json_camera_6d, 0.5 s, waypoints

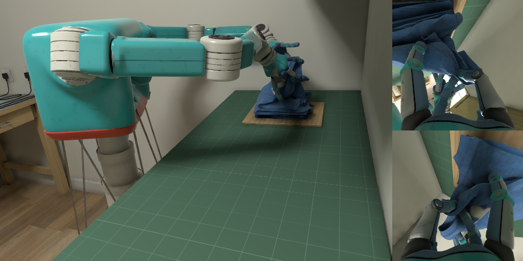R 323 -171 1035, 72 46 52, -49 -20 85, 0, tips 0 -7 121, 75 0 122, 0 5 119, -75 0 122. L 333 -239 1106, 31 72 -62, 93 -10 35, 0, tips 0 7 121, 75 0 122, 0 -6 120, -83 0 119. Base. Camera 393, -11 -92 -37
{"right": {"position": [0.323, -0.171, 1.035], "rotation": [-0.491, 0.867, -0.084, -0.492, -0.196, 0.848], "gripper": 0.000, "thumb": [0.000, -0.007, 0.121], "index": [0.075, 0.000, 0.122], "middle": [0.000, 0.005, 0.119], "ring": [-0.075, 0.000, 0.122]}, "left": {"position": [0.333, -0.239, 1.106], "rotation": [-0.191, 0.690, 0.698, 0.930, -0.100, 0.353], "gripper": 0.000, "thumb": [0.000, 0.007, 0.121], "index": [0.075, 0.000, 0.122], "middle": [0.000, -0.006, 0.120], "ring": [-0.083, 0.000, 0.119]}, "base": [0.000, 0.000, 0.000]}

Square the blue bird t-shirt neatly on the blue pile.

{"right": {"position": [0.324, -0.153, 1.030], "rotation": [-0.670, 0.730, -0.131, -0.475, -0.287, 0.832], "gripper": 0.000, "thumb": [0.000, 0.020, 0.097], "index": [0.075, 0.000, 0.122], "middle": [0.000, -0.027, 0.085], "ring": [-0.076, 0.000, 0.122]}, "left": {"position": [0.332, -0.227, 1.096], "rotation": [-0.164, 0.641, 0.750, 0.934, -0.142, 0.327], "gripper": 0.000, "thumb": [0.000, -0.021, 0.096], "index": [0.076, 0.000, 0.122], "middle": [0.000, 0.028, 0.084], "ring": [-0.085, 0.000, 0.117]}, "base": [0.000, 0.000, -0.001]}
